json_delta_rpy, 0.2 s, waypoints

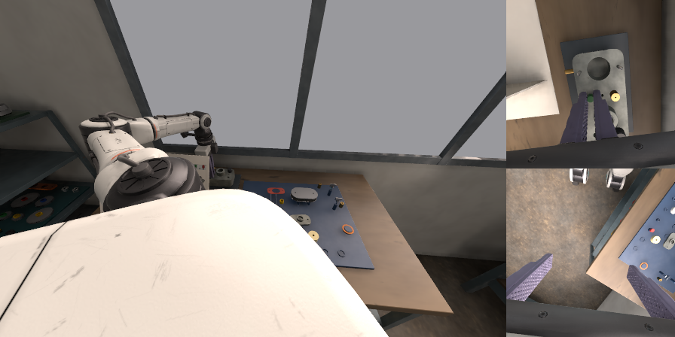R 441 4 423, 0 0 -100, 0 100 0, 128. L 127 721 81, 0 0 -100, 42 91 0, 11. Base. Head 70 38. Camera 100 81 588, 27 74 -61, 94 -34 0

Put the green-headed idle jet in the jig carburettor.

{"right": {"position": {"x": 0.1, "y": 0.3, "z": 0.0}}, "left": {"position": {"x": 0.0, "y": 0.0, "z": -1.0}, "grip": 0.20}, "base": {"forward": 0.0, "left": -0.1, "turn_left": 0.0}, "head": {"pan": -0.1, "tilt": 0.0}}
